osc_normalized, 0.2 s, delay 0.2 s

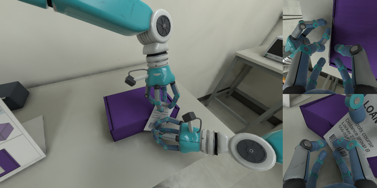R 327 -64 42, 45 81 -39, 48 -58 -66, 22, tips 0 -18 123, 18 0 123, 0 17 123, -17 0 123. L 381 -83 108, -35 -17 -92, 34 89 -29, 30, tips 0 22 123, 22 0 123, 0 -22 123, -23 0 123. Base. Head -3 44. Camera 158 -4 376, 72 -3 -70, -5 -100 0

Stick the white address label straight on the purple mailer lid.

[0.000, 0.000, 0.000, 0.000, 0.000, 0.000, 0.65, 0.000, 0.000, 0.000, 0.000, 0.000, 0.000, 0.000, 0.000, 0.000, 0.000, 0.000, 0.000, 0.000, 0.000, 0.000, 0.000, 0.000, 0.000, 0.77, 0.000, -0.028, 0.000, -0.018, 0.000, 0.000, 0.000, 0.025, 0.001, 0.025, 0.000, 0.001, 0.000, 0.000, 0.000, 0.000, 0.000]
